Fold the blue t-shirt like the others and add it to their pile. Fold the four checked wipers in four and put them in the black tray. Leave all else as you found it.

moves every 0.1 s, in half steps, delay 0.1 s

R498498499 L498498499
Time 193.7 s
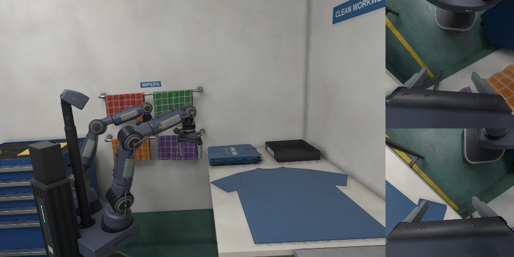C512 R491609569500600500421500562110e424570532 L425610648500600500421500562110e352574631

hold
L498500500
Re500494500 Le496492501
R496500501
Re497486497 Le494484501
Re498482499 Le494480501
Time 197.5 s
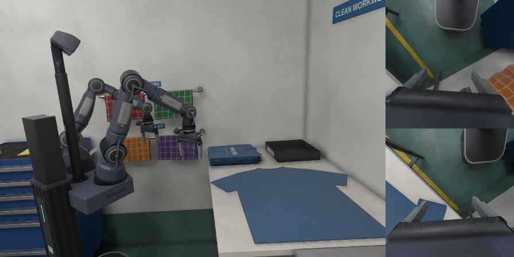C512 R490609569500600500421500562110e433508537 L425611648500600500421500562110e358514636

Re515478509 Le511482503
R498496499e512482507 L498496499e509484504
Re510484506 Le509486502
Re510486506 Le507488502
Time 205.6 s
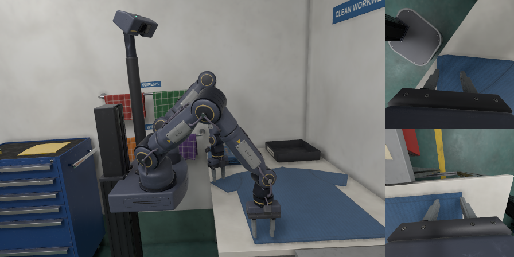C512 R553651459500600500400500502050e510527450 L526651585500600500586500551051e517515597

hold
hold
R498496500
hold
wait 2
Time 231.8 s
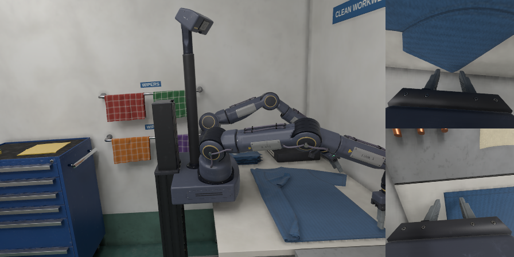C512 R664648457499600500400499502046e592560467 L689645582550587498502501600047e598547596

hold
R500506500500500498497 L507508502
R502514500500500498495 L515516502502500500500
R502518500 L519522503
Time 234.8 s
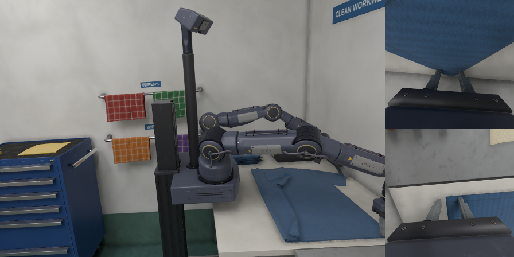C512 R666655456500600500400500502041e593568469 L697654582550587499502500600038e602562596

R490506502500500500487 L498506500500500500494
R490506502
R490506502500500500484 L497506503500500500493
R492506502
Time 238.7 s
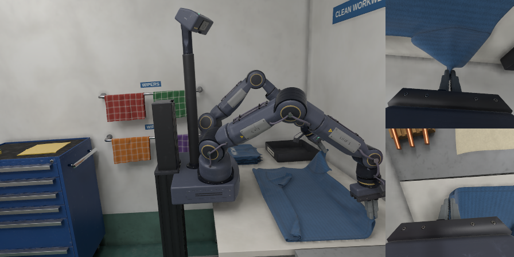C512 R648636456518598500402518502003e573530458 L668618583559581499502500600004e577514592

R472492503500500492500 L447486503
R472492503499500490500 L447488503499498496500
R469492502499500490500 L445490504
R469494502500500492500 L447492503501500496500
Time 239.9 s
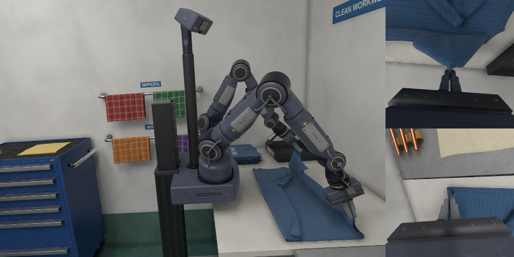C512 R630636457539592500408539502003e560518457 L634616583565576499502500600004e556504574

R472506503499500490500 L449518503e485512456
R474508503499500490500 L449520503500500498500e489518455
R476510502499500488500 L451522502499500496500e493520458
R476512502499500488500 L453524504501500496500e500524461
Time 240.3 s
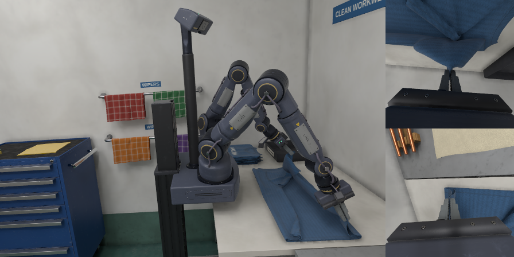C512 R625638457546589499411546502003e560517459 L623620584567574498502500600004e553507565

R478514502501500487500 L455526503501500496500
R478514502501500487500 L455530501499500496500
R478514502499500488500 L455532503499500496500
R480516503499500488500 L458536505499500496500
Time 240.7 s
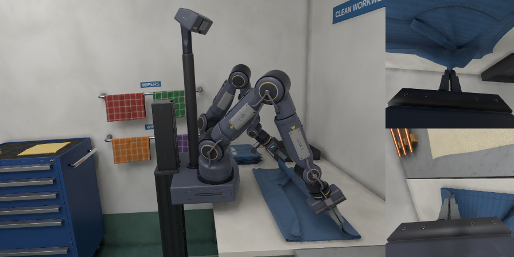C512 R621640457553585500415553502003e561517459 L615625584569572499502500600004e554512558

R482518503499500488500 L462538504499500496500
R482520503499500488500 L466540503499500496500
R486518502498500486500 L469540502499500496500
R486520502500500485500 L471544501499500496500e519576454
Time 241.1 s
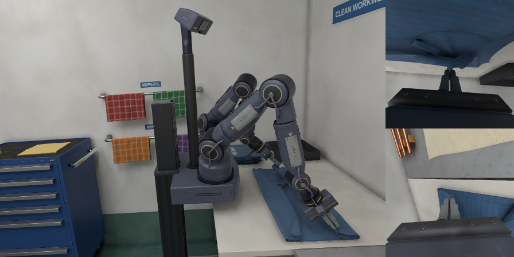C512 R617645457561579499421561502003e566523458 L606635584571570499502500600004e560527547

R488520501500500485500 L476546502499500496500
R490520502498500486500 L478548502499500496500
R495518503499500488500 L482546503499500496500
R497512503500500492500 L488530503
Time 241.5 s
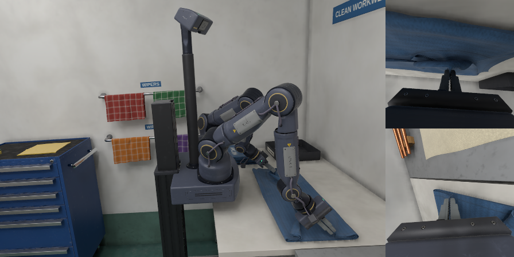C512 R615650457569573499427569502003e570530455 L601645584573568499502500600004e564544539

hold
hold
L499500502
R498498500
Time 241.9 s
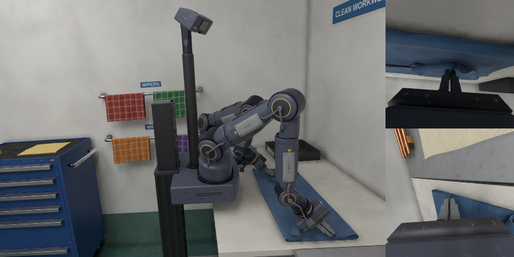C512 R615651457571571499429571502003e570531454 L601647584574567498502500600004e564546538

hold
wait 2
R500494502500500500510 L496498501500500500510
R505492503500500500519 L494496501500500500519
R507490502 L492494502
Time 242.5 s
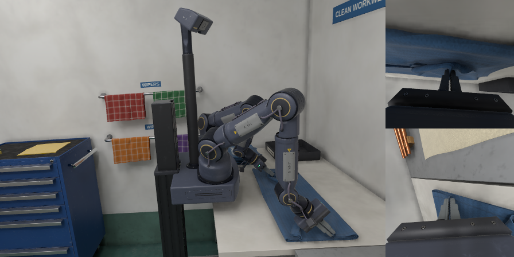C512 R615650457570571499429570502003e570530454 L600647584574568499502500600004e564545538

R506490500500500498531 L494496501500500500530
R506490500 L494496501
R507490502500500500527 L494496501500500500528
R507490502 L494496501
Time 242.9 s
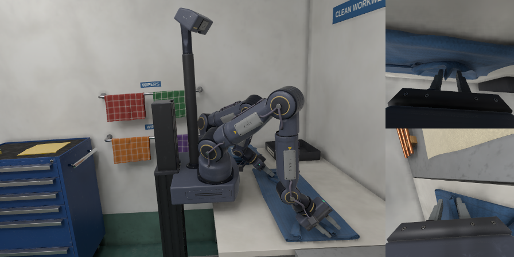C512 R617649457571571499429571502045e570529455 L599646584574568499502500600045e563545538

R504490501 L494496501
R502494501
R499494502 L496496501
R490484502 L492484502499500504500
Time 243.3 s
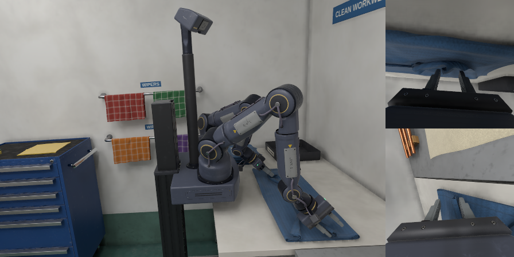C512 R618648457571571499429571502045e569528455 L599646584574568499502500600045e563544538

R482472503 L488472503501500510500
R478466502 L486464503501500512500e476422529
R478466502 L486464502502500514500e470418535
R478466502 L486464502500500515500e468416543
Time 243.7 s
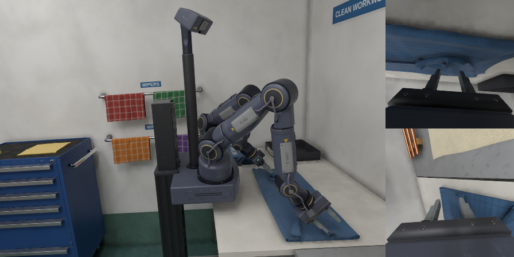C512 R614641457571571499429571502045e564522456 L596639584567574499502499600045e558529544

R478466504 L486464502500500515500e467420548
R478466502 L486464503502500514500e464422553
R478468502 L486466502501500512500e464430555
R486480502 L490480502
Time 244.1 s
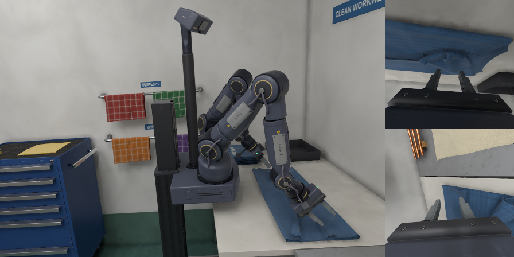C512 R609635457571571499429571502045e557515457 L594632584560580499502499600045e551513555

hold
hold
hold
hold
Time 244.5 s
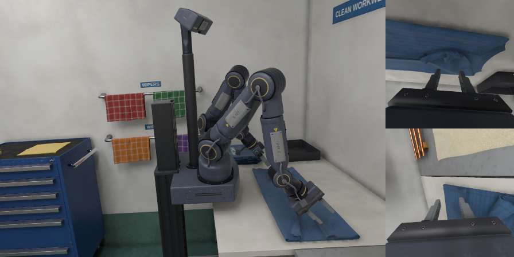C512 R609634457571571499429571502045e556515457 L593631584559581499502499600045e550512556

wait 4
B498504500
B492515500
B485529501
L494498510 B481537502
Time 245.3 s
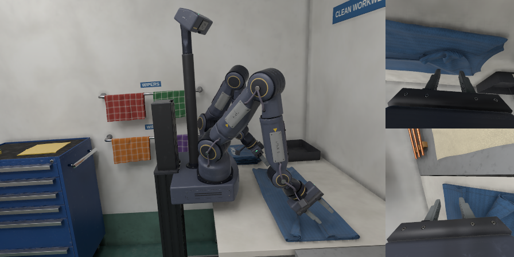C512 R608634459570571499429570502045e555515460 L593631586559581499502499600045e549512559

B481537502
B485529501
B493513500
hold
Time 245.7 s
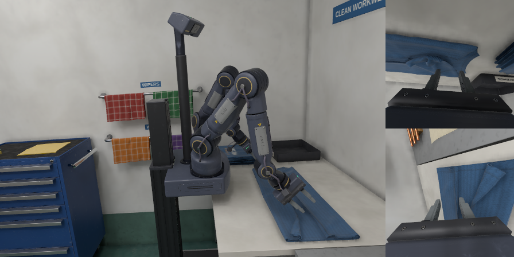C512 R600633477571571499429571501045e547515476 L584631604559581499502500600045e541512575

hold
hold
hold
R487498499505510505500 L506500499499496502500
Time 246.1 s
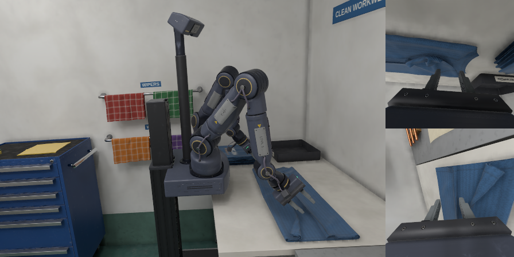C512 R601634476570571499429570502045e547515475 L584631602559581499502499600045e541512574

R479500491512522507497 L516502492500494506500
R475500490515526509500 L520502489498494509500
R475500490515526511500 L518500489498492509500
R475500492515526511500 L518502489498492509500
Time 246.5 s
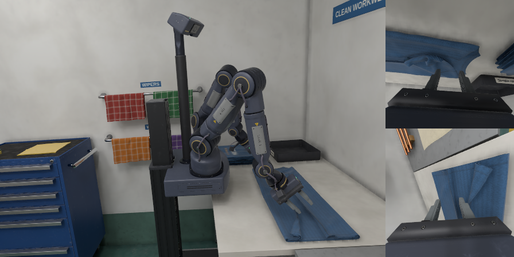C512 R597634474566575496427566518042e545513476 L588632601555583501498500600045e541509578

R475500492515526511500 L519502485500492508503
R478502493515526511500 L519502485500494508500
R480502493515526511500 L519502485498494509500
R479502491515526509500 L517504487498492509500
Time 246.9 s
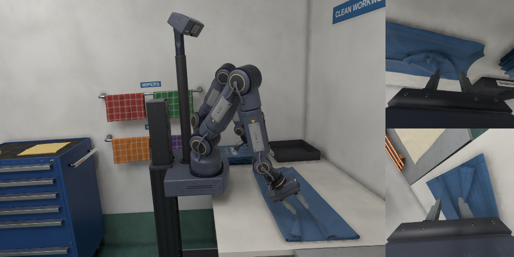C512 R592635472559581492428556540042e542511476 L592632597550587504492500600046e542508580

R477502491515526509497 L519504487498492509500
R478504493515526511500 L517506485498492507500
R480502495515526511500 L519506485498492507500
R480502495515526511500 L519506485500494508500
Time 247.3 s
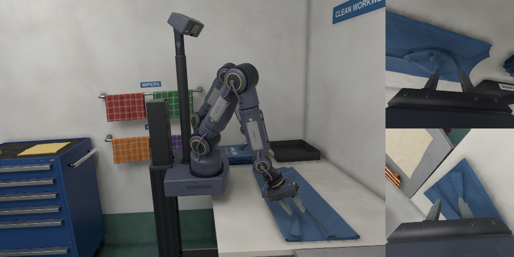C512 R588636470551586491434545560040e539509476 L597634594544590505486501599048e544508582

R480504495515524509500 L516506483500494508503
R480506495515526509500 L516506483498492509500
R480504495515526511500 L518506483498492509500
R483504498515524511500 L518506483498494509500
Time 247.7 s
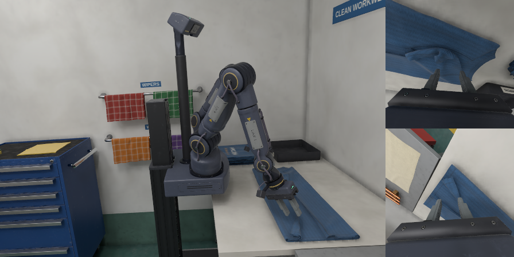C512 R584637468544589492443535574039e537509475 L600635590538592507481500598048e546509582

R483504496515524511497 L518508483498494507500
R483506496515526509500 L516508481498492507500
R484506496515526509500 L518510481500492508500
R485506498515526511500 L518510481500492508500
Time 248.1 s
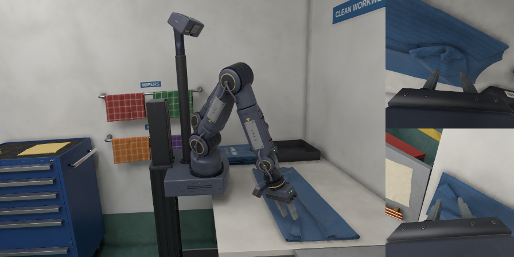C512 R581638467536593495456522587039e535509473 L604637586533594508476500597051e550511582

R485506500515526511500 L518510481498492509500
R485510498513528509500 L518512481498492507500
R485514498510528508500 L518516481498490507500
R487524497510528506500 L517524477496490507500
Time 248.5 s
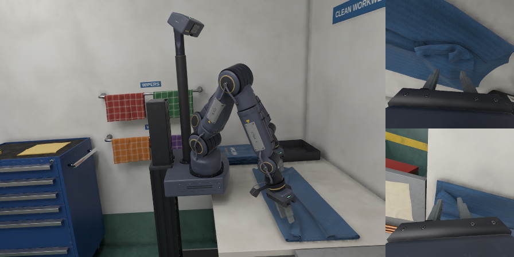C512 R577641466527596499475508597036e535511472 L609640581525596509469499595051e555516580

R487536497508530506500 L517530477495488505500
R489542497506530507500 L517534477497488505500
R489540499506528507500 L515534480497490505500
R492524500505518503500 L509522487497494503500
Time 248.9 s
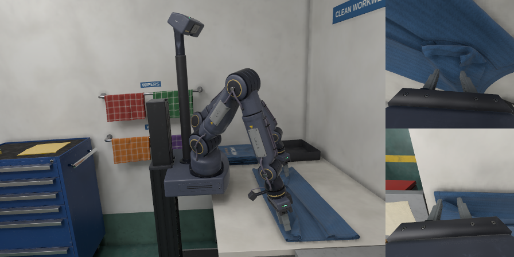C512 R575649465522598499497502600036e542517469 L613647576520598509461499592051e561524578

R496506501
R496498501500500500500
hold
hold
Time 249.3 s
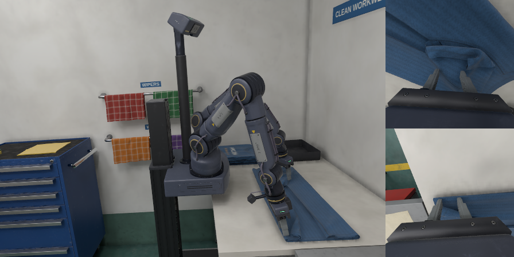C512 R574651465521598499502500600036e543518468 L614649575519598508459500591051e562525578

hold
hold
R499498502
L500498502
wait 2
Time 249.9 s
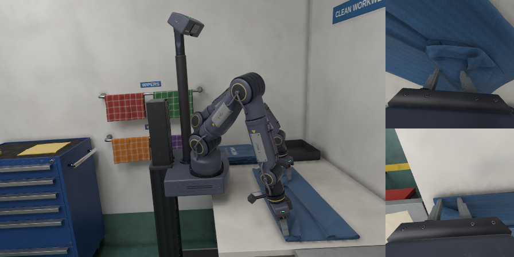C512 R575651465521598499502500600036e543518468 L614649575519598508460500591051e562525578

L498498500
hold
R504500501 L492500500
R513502501 L477502498
R521502501 L466502496
R523502500 L464502495
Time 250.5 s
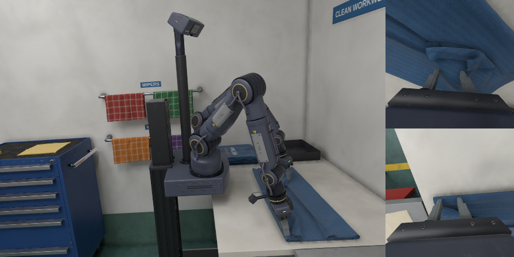C512 R577652465521598500502500600036e545519469 L612649574519598508460500591051e560524576

R525502500 L464502495
R525502500 L464504497
R529500499 L464504497
R531500500 L464504497
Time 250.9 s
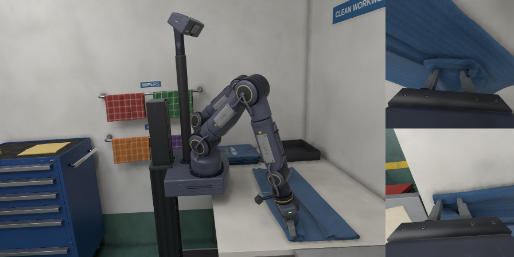C512 R582652465521598500502500600036e548520470 L604650573519598508460500591051e557523574

R532500502 L464504495
R533500502 L464504497
R533498500 L464502497
R535498499 L464500497
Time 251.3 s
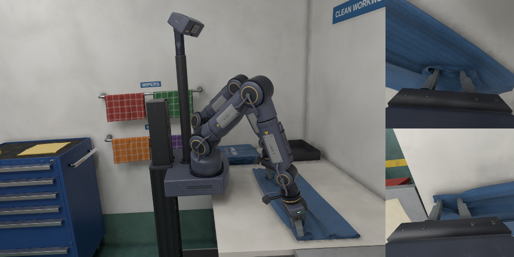C512 R589653465521598500502500600036e551521472 L598651572519598508460500592051e554522572

R535498501 L460500496
R535498501 L460502496
R535498501 L460502496
R533498502 L462500497
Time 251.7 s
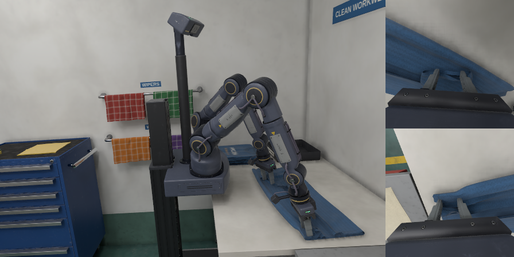C512 R598653464521598500502500600036e556523474 L589651571519598508460500591051e548521568

R529496501 L471498499
R523496502 L480498501
R519490503 L484492502
R517482504 L486484503
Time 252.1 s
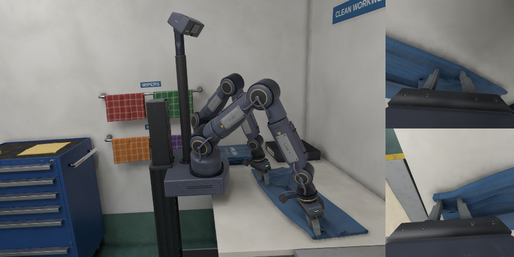C512 R603652464521598500502500600036e558524475 L584651570519598508460500591051e545520567

R516470504 L489476505
R513464509 L491470506
R509460510 L494464510
R507454511 L496458509
